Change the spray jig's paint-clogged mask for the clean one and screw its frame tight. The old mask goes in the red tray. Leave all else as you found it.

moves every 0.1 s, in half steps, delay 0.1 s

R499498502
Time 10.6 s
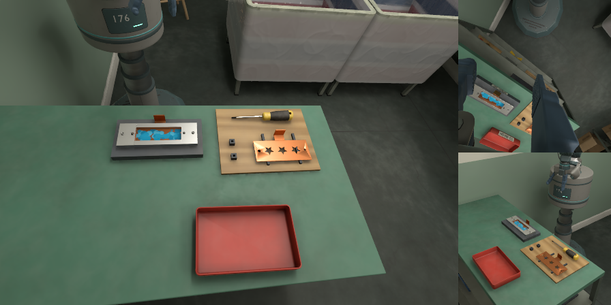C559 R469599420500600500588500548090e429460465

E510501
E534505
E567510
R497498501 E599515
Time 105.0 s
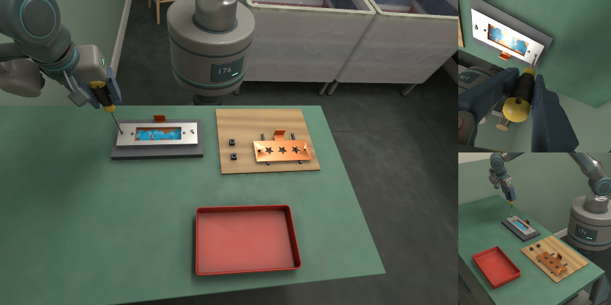C559 R437611342500596527403506476029e472513406

hold
hold
hold
hold
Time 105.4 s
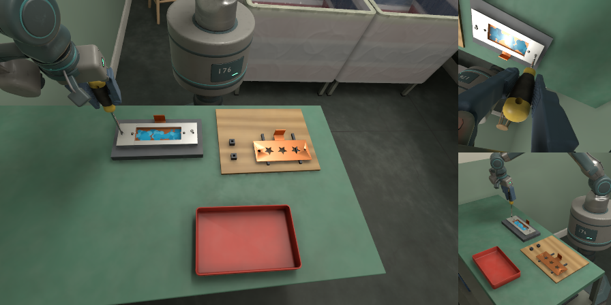C559 R437611342500596527403506476029e472513406

hold
hold
hold
R507502496498452499500
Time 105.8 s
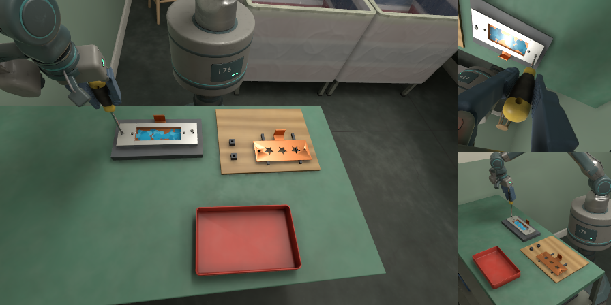C559 R437611342500596527403506476029e472513406

R513504489498402499500
R519504491498382499500
R516504494499382497500
R514504501499382496500
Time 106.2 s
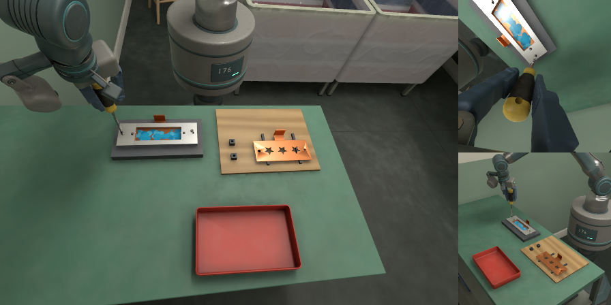C559 R439611340484596523431506427029e478510408

R514504504500382496500
R515504508499382496500
R513504509500382496500
R511504512501386496500
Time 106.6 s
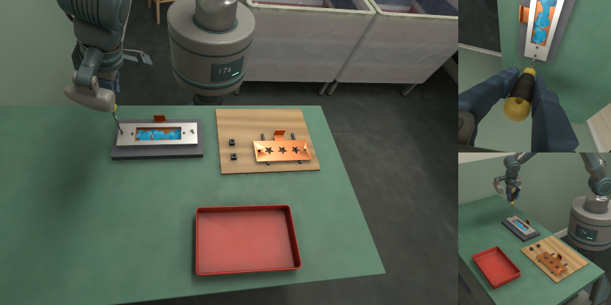C559 R442611340473596502512506401029e484501418

R510504514503392499500
R508504514503400499500
R505504515501408499500
R502504516502412499500
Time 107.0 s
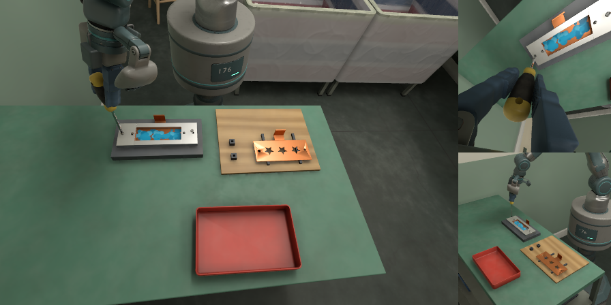C559 R444610342480596482580506440029e484495428

R501504515503412501500
R498506513503412501500
R496504513502412502500
R494504514500410502500
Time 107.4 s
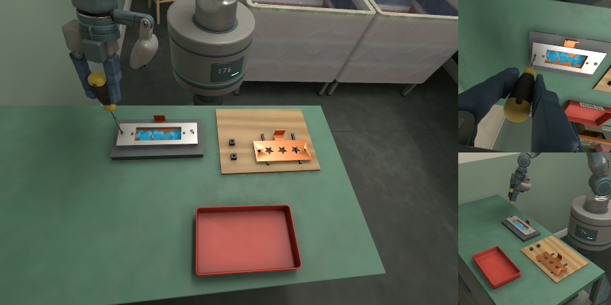C559 R444610345495596473600505502029e481494432

R493504513500406502500
R489504511501396503500
R487504506501388503500
R485504505499384501500
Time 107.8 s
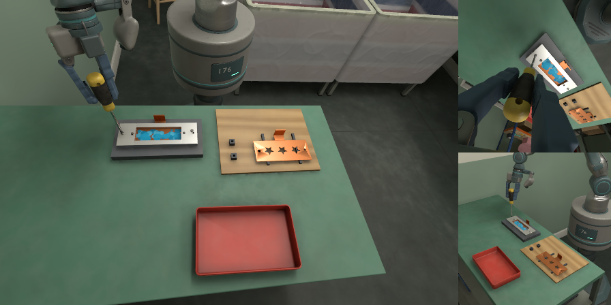C559 R442610347514596477574505567029e475497430

R485504503497382502500
R490504502497382503500
R492502501496386503500
R496502502498426502500
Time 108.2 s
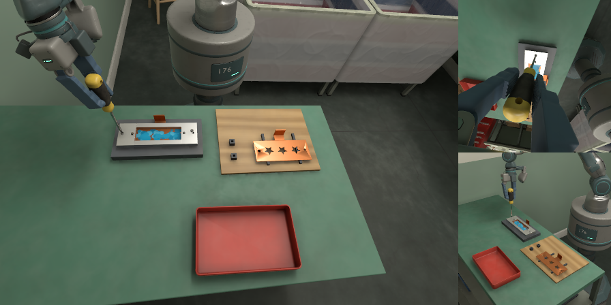C559 R439610347527596496497505600029e467504421

R499502504498472501500
hold
hold
hold
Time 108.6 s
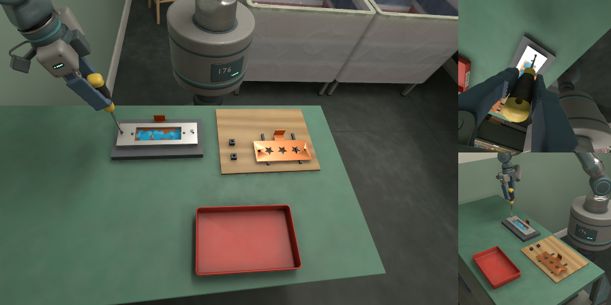C559 R439610347526596503464507593029e467507417

hold
hold
hold
hold
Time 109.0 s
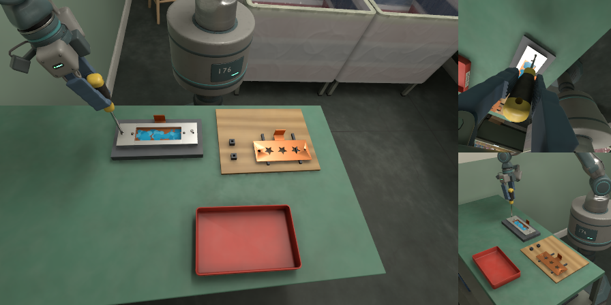C559 R438610347526596503464506593029e466507417

hold
hold
hold
hold
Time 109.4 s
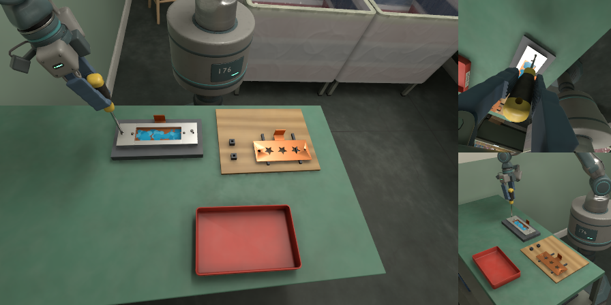C559 R438610347526596504464506593029e466507417

hold
hold
hold
R501494503
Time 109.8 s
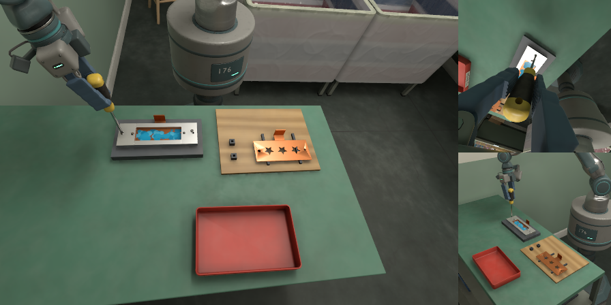C559 R438610347526596504464506593029e466507417

R503488503500508500500
R512488509499548502500
R519492511499592502500
R521492507500612502500
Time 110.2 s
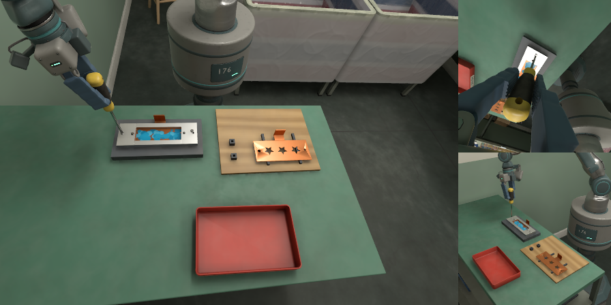C559 R439610347526596500479506598029e468505420

R520494500500616500500
R517498493500616500500
R513498490500614500500
R510496490500606500500
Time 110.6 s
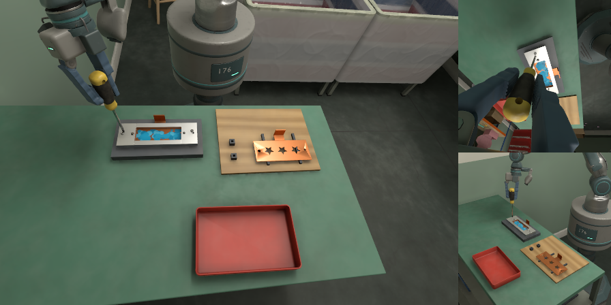C559 R443609347516597480560506579029e475497429

R506496490500598500500
R504496489500592500500
R502498488500590500500
R500496490500588502500
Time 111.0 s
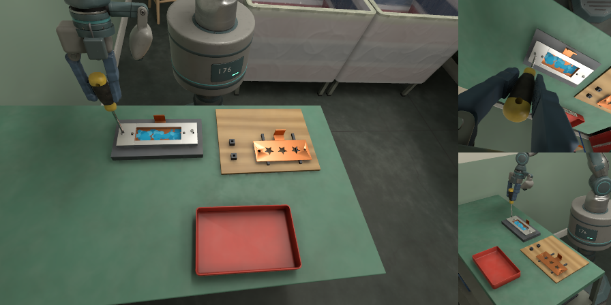C559 R445609344498597474598506517029e481494432

R498496490500588502500
R495496491500590500500
R492498490498592501500
R489496492498598501500
